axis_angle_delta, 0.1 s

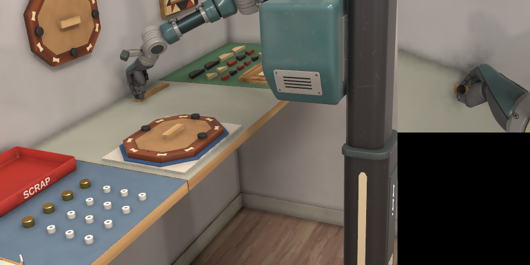R 730 -223 24, 3 -1 -100, 94 -33 4, 10, tips 15 29 124, 16 65 125, 6 44 73, -10 40 65, -21 39 59. Base. Camera -379 1159 577, 50 -78 -38, -86 -50 -9

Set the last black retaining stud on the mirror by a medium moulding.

position: -0.1 0.2 1.5; gripper: 0.0; thumb: 0.1 1.0 -0.3; index: 0.1 -1.1 -0.3; middle: 0.0 0.0 -0.3; ring: 0.0 0.0 -0.3; little: 0.1 0.1 -0.2
base: 0.0 0.0 0.0
